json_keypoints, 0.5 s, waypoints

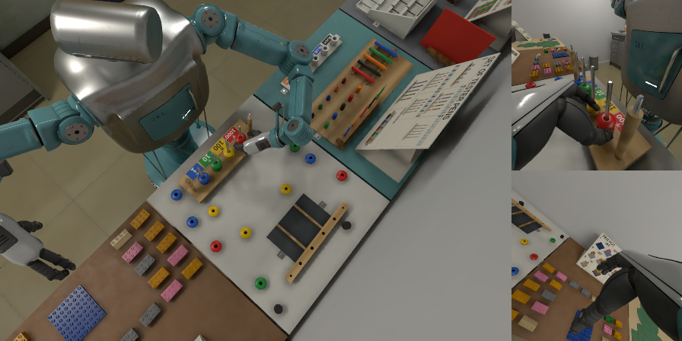R 393 -408 1218, 0 0 -100, 100 0 0, 96, tips 15 -12 123, 21 106 124, 4 106 125. L 373 127 903, -65 2 -76, 2 100 1, 28, tips 15 -17 124, 15 -77 126, 7 -44 69. Base. Camera 709 -135 1882, -22 21 -95, 68 73 1
{"right": {"points": [393.6, -408.1, 1337.6, 335.5, -408.1, 1217.7, 451.5, -408.1, 1217.6], "thumb": [15.0, -12.0, 123.1], "index": [21.2, 105.6, 124.3], "middle": [4.0, 106.3, 125.3]}, "left": {"points": [450.8, 124.6, 994.0, 373.7, 150.9, 902.7, 372.6, 102.7, 902.5], "thumb": [15.1, -16.9, 124.4], "index": [15.1, -76.6, 125.8], "middle": [6.6, -43.7, 69.5]}, "base": [0.0, 0.0, 0.000]}

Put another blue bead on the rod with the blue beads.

{"right": {"points": [393.7, -408.3, 1337.5, 335.6, -408.2, 1217.6, 451.6, -408.2, 1217.5]}, "left": {"points": [520.8, 157.3, 1025.0, 440.2, 170.9, 933.8, 447.1, 122.5, 933.6], "thumb": [15.3, -16.1, 124.4], "index": [15.1, -77.2, 125.8], "middle": [6.6, -44.2, 73.2]}}
